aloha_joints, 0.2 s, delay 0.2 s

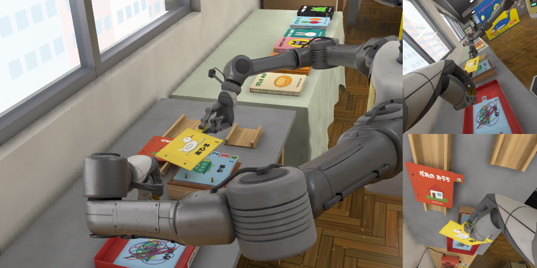R joints 44 65 -47 99 -76 54 -35, 612 -159 134, 39 90 -18, -19 -11 -98, 0, tips 18 44 132, 19 56 133, 7 49 68, -11 46 61. L joints 74 89 -91 95 -18 57 89, 554 315 213, 0 -31 -95, -17 94 -30, 16, tips 16 -33 134, 26 -65 135, 7 -65 134, -11 -47 60. Torso joints 651. Base. Camera 139 1069 816, 32 -82 -47, -94 -34 -5
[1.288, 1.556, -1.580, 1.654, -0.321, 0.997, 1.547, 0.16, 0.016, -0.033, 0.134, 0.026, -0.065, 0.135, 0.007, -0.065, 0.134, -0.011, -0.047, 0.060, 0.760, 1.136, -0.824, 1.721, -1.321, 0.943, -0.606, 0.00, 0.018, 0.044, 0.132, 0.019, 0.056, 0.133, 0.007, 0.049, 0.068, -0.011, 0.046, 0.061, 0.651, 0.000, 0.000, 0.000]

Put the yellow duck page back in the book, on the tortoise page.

[1.289, 1.557, -1.580, 1.655, -0.321, 0.997, 1.548, 0.01, 0.010, -0.047, 0.130, 0.024, -0.058, 0.133, 0.007, -0.059, 0.131, -0.011, -0.046, 0.060, 0.678, 0.982, -0.772, 1.512, -1.096, 1.135, -1.197, 0.00, 0.021, 0.073, 0.116, 0.024, 0.029, 0.116, 0.007, 0.048, 0.068, -0.011, 0.045, 0.061, 0.651, 0.000, 0.000, 0.000]
